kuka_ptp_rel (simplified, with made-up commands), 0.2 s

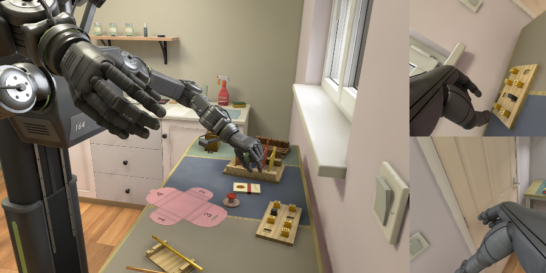R joints 17 106 6 134 60 -65 136, 481 -340 425, 73 37 -57, 47 -88 2, 81, tips 13 -10 103, 18 89 104, 3 90 105, -11 90 102, -24 88 86. L joints 44 59 -65 122 13 -44 45, 533 164 122, 47 -1 -88, -75 52 -41, 16, tips 13 -20 104, 13 -60 106, 5 -37 62, -8 -34 56, -18 -32 50. Torso joints 781. Base. Camera 653 -664 513, -30 89 -34, 95 32 1

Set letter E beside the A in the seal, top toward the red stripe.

R: PTP_REL {A1 0.09, A2 -0.03, A3 -0.05, A4 0.04, A5 0.00, A6 -0.04, A7 -0.01}
L: PTP_REL {A1 2.54, A2 -10.10, A3 0.12, A4 -8.80, A5 2.64, A6 -5.17, A7 2.37}
L: GRIP(15.6)
